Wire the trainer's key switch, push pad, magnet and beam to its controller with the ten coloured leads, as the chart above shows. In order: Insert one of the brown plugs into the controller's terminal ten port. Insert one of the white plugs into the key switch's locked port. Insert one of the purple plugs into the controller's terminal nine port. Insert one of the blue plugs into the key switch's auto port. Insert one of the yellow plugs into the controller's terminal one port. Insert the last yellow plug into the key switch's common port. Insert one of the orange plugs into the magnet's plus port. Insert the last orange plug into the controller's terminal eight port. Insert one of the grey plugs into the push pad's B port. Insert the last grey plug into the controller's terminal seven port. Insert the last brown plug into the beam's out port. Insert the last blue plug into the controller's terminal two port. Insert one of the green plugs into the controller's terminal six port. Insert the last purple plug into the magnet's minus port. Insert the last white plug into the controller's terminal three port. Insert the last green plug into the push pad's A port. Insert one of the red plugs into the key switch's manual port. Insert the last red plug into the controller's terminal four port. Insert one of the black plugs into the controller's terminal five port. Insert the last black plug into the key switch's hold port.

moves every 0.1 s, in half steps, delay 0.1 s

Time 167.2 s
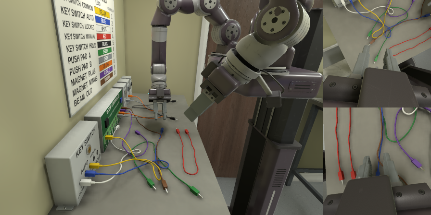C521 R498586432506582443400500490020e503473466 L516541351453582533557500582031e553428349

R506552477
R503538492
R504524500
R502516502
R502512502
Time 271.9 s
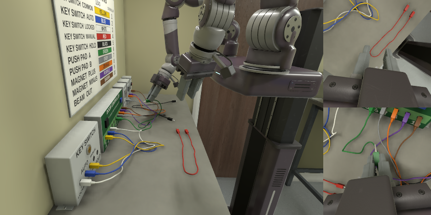C521 R483574474450582471451501587011e512458488 L516542386481593533586500550030e544422374

R459494625502556500500
R449498618502552500500
R440500607502548500500
R435502575502534500500
R439504545502520500500
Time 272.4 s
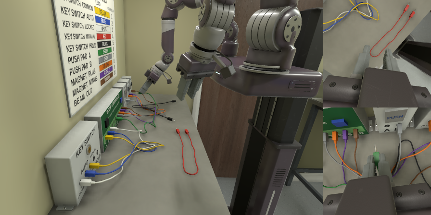C521 R469573505442582497496501600011e513459502 L516542386481593533586500550030e544422374

R459502519502510502500
hold
hold
hold
R502498502
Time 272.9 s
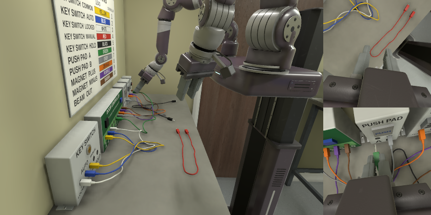C521 R463574507442581500500500600011e511460502 L516542386481593533586500550030e544422374

R500502502
R498524502
R496546502
R490558505
R486558505
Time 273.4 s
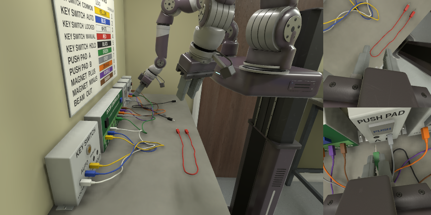C521 R462581508442581500500500600011e510465503 L516542386481593533586500550030e544422374

R480544503
R476528502
R478514500
R480506499
R482500499
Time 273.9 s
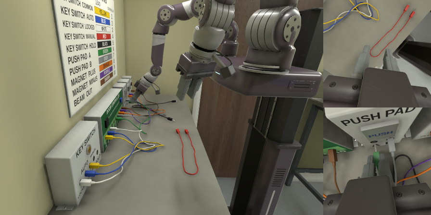C521 R456590508442581500500500600011e505476503 L516542386481593532586500550030e545422374

R484498499
R488496501500500500500
hold
hold
hold
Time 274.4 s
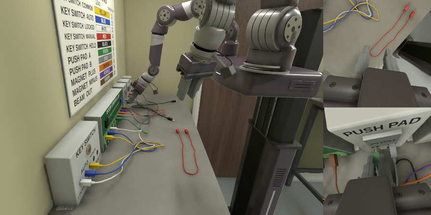C521 R454590508443582499500500600011e504477503 L516542386481593533586500550030e544422374

R492498501
R488498501
R484498501
R484498501
R482498501
R480498501
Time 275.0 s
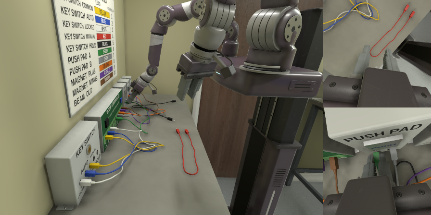C521 R452590508443582500500500600011e504477502 L516542386481593533586500550030e544422374

R478498502
R476498502
R480498501
R476498502
R474498502
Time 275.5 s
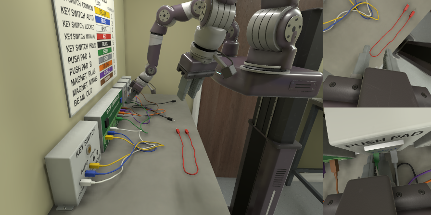C521 R451590508444583500500500600011e503477502 L516542386481593533586500550030e544422374

R472498502
hold
hold
R482498501502500506500
R490498503502500506510
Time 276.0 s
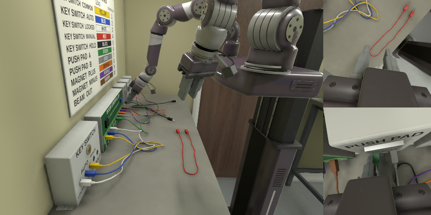C521 R451590508444583500500500600011e503477502 L517542386481593533586500550030e544422374

R492496503
R498500500
hold
hold
hold
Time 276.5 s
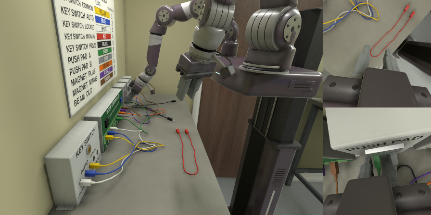C521 R450590508442582500500499600021e503477502 L516542386481593533586500550030e544422374

hold
hold
R502498500
hold
R502498498
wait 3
R516480499 L506516528502506502500
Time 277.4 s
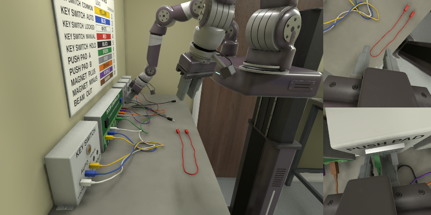C521 R450590508442582500500499600021e503477502 L516542386481593533586500550030e545422374

R532460500 L508534558506512504500
R556442498500496500500 L510548581509516507500
R576432492500490498503 L513558595511518507500
R591424481500478494500e523454506 L516562605513520507500e482572552
R600422468499466492504e515450511 L516564605515522507500e474576558
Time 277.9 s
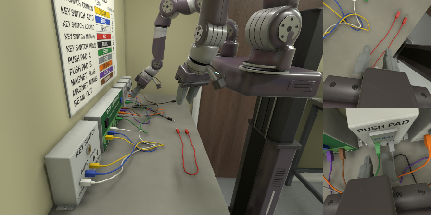C521 R463577507443582498495499600024e511460503 L518554405483590541592499539030e538436384

R605424454499454488500 L514562605515522507500
R604424446501444486500 L512564601514520505500
R606432442503438486500 L513574591512518505500
R608432440503434488500 L514580579510516505500
R610430442505434488500 L512580553508510503500
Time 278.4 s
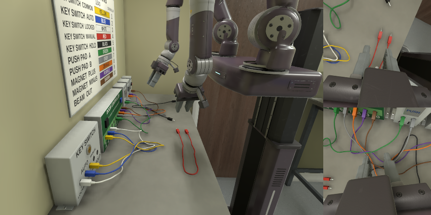C521 R490558494457588477451499587028e524438503 L520573432489584553598500521030e530458401

R610432444507436487503 L508570525506506502500
R604438446507440489500 L505542508
R591446453507446491500 L502514500
R556468472504466494500
R525488488
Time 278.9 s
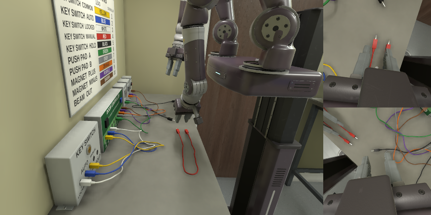C521 R514542482479592468415499552031e541422494 L521585437490582557599500517030e527469404

hold
hold
R500500500
hold
hold
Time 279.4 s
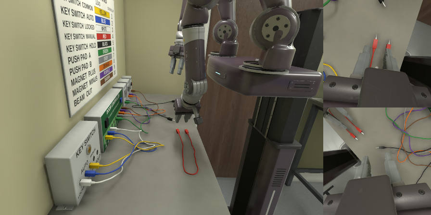C521 R515542481481593467413500550031e541422494 L521585438490582556599500517030e527469404

hold
L502500500
hold
R500498498
hold
hold
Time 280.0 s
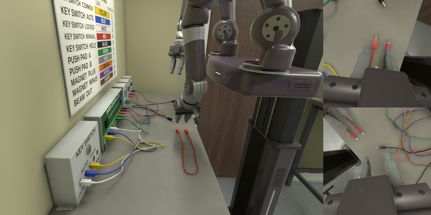C521 R515542481481593467413500550031e541422494 L521585438490582556599500517030e527469404

hold
L495522516500502500500
L490546533500504500500
L490556533
L494552523500502500500
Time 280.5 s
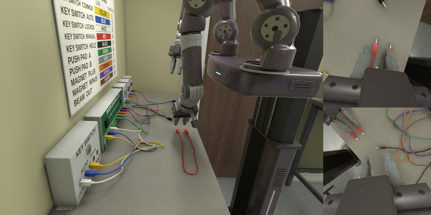C521 R515542481481593467413500550031e541422494 L520593443492582557599500515030e525477409

L499538508
L500524500500500502500
L502516498
L502512498500500500486
L502508500
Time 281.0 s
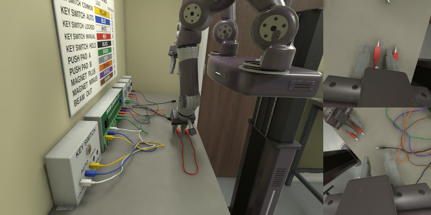C521 R515542481481593467413500550031e541422494 L519600444492582557599500515016e524484411

L500506500
L502504498
L502504498
hold
L500502500
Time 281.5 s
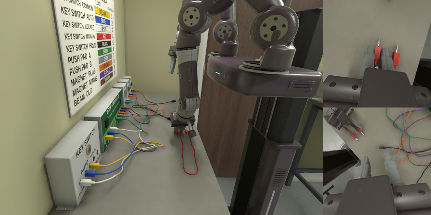C521 R515542481481593467413500550031e541422494 L519602444492582557599500515016e524486411

hold
L502500498500500502484
hold
L504500500500500500500
hold
hold
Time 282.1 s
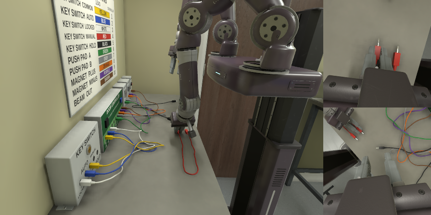C521 R515542481481593467413500550031e541422494 L519602444491582557599500515011e524486411

hold
L498470494500496500500
L491440485500490500500
L475422464500478500500
L462422443500466500500
L448432426500456500500
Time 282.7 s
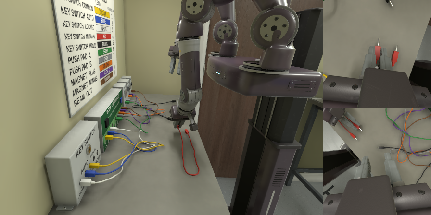C521 R515542481481593467413500550031e541422494 L517592441487582556597500523011e525476407

L442448416500450500500
L435458409500444500500
L435466403500442500500
L434472399500440500500
L434478399498440502500
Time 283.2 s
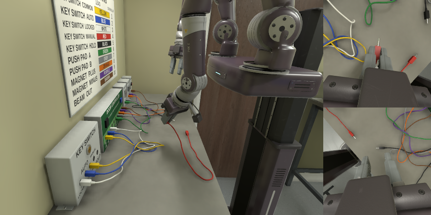C521 R515542481481593467413500550031e541422494 L500577416462581544574499567011e526461388

L434482397498440502500
L434488395498438500500e510492467
L434494395498438500500
L430498397496440500500
L423502407496448500500
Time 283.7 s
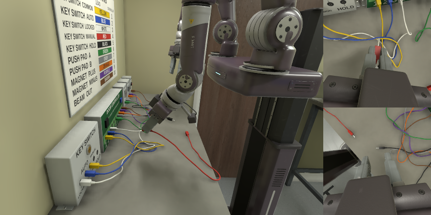C521 R515542481481593467413500550031e541422494 L484574391446581521535499594011e527460380

L418506420498454500500
L422506444498468502500
L435504469498482502500
L463502487498492500500
hold
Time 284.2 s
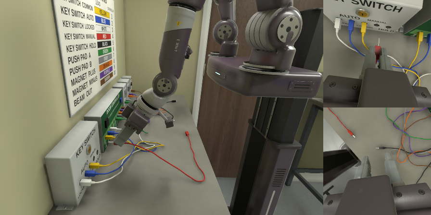C521 R515542481481593467413500550031e541422494 L464576374442581501502500600011e521464377

hold
L502498500
L500502500
L496522500
L494542498500500502500
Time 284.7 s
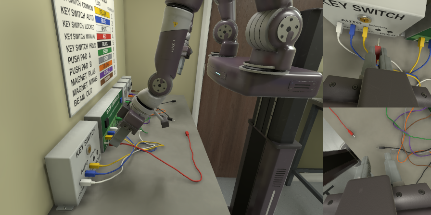C521 R515542481481593467413500550031e541422494 L463577374442581500501500600011e520466378

L488550499
L482550497
L478538498
L476522500
L478510500
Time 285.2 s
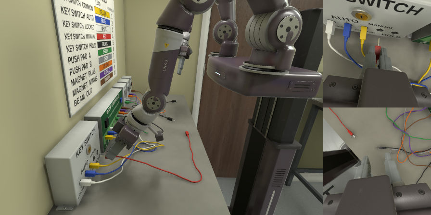C521 R515542481481593467413500550031e541422494 L458588374441581500501500600011e515477377

L480504499
L482500499
L484498501
L488498501
L494496500
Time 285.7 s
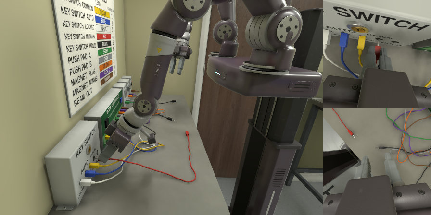C521 R515542481481593467413500550031e541422494 L453590374442581500501500600011e512480377

hold
hold
L494496500
L488496499
L484496499
L484498499
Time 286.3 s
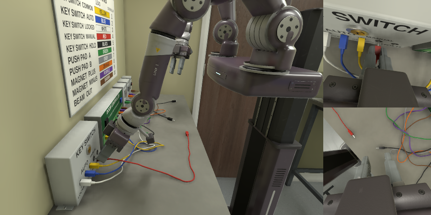C521 R515542481481593467413500550031e541422494 L452590374442581500501500600011e512480377

L482498499
L480498499
L478498500
L476498500
L480498499
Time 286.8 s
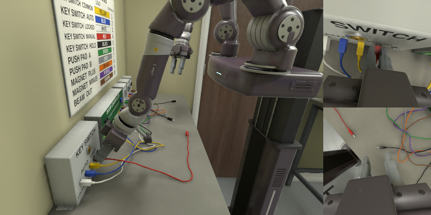C521 R516542481481593467413500550031e541422494 L450590374442582500501500600011e511481377

L478498500
L474498498
L472496498
hold
hold
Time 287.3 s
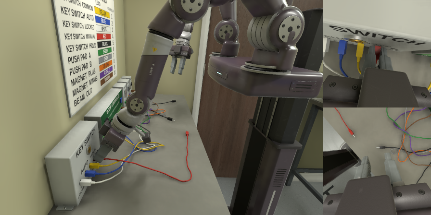C521 R516542481481592467413500550031e541422494 L450590374443582500501500600011e510481377

L482496499
L490496499500500506510
L492496499500500506500
hold
L496498498
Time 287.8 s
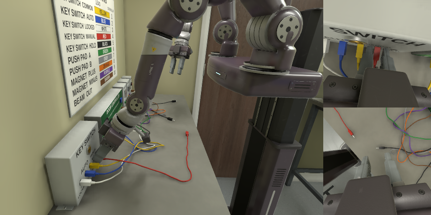C521 R515542481481593467413500550031e541422494 L449590374442581500501500600021e511480377

hold
hold
hold
hold
L510482497
L526462500
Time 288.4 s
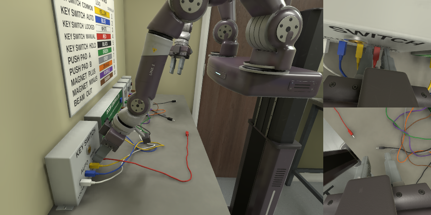C521 R515542481481593467413500550031e541422494 L449590374441581501501500600021e511481377

L557448508500506500500
L582440522500516500503
L602446545500534500500
L607458568500550500506
L607474586502564498500
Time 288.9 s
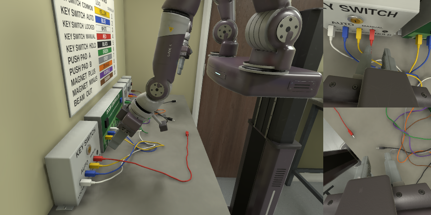C521 R515542481481593467413500550031e541422494 L467576380442581509517501598027e522463378

L604488597502572498500
L602496603502578498500
L604498603504578498503
L606498602504580498500
L608496600504580500500
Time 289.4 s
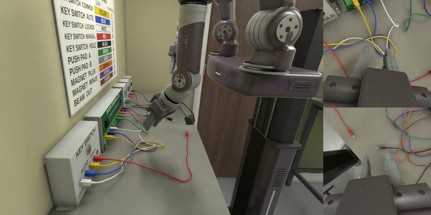C521 R515542481481593467413500550031e541422494 L493574405460582542573501568030e525459382

L607496596502578500500
L607500594502578498500
L607512592502578498500
L600526583502574498500
L577544560502554498500
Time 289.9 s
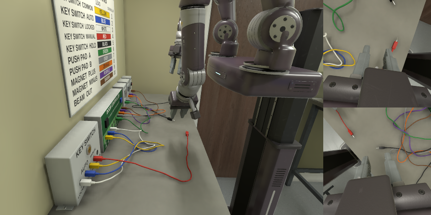C521 R515542481481593467413500550031e541422494 L517575428493582557599501512030e524459394

L551556536502534500500
L525540514502516500500
L510516503
hold
hold
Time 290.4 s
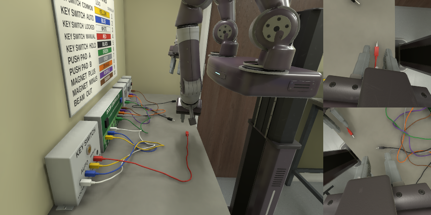C521 R515542481481593467413500550031e541422494 L528585437509582557599500484030e522469404

L504498498
hold
L504512502500496500500
L504538506500490500500
L506554506500486500500e509556509
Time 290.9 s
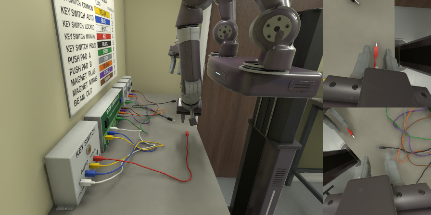C521 R515542481481593467413500550031e541422494 L529587437508582557599500486030e522473405

L506554504500488500500
L504544502
L502530500
L502520498
L502514498
